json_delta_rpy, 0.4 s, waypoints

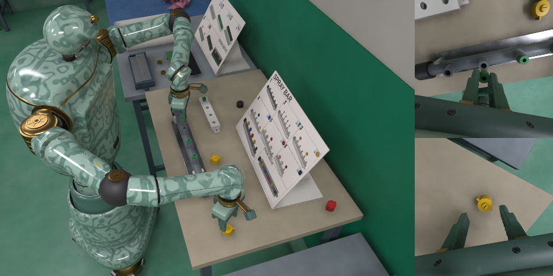R 630 -308 75, 0 0 -100, -46 -89 0, 52. L 418 80 134, 0 0 -100, -1 -100 0, 16. Base. Camera 668 -858 1023, -12 68 -72, 99 14 -3

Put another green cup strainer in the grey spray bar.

{"right": {"position": {"x": 0.1, "y": 0.1, "z": -0.2}}, "left": {"position": {"x": -0.6, "y": 0.5, "z": -30.3}, "grip": 0.10}, "base": {"forward": 0.2, "left": 0.0, "turn_left": 0.0}}
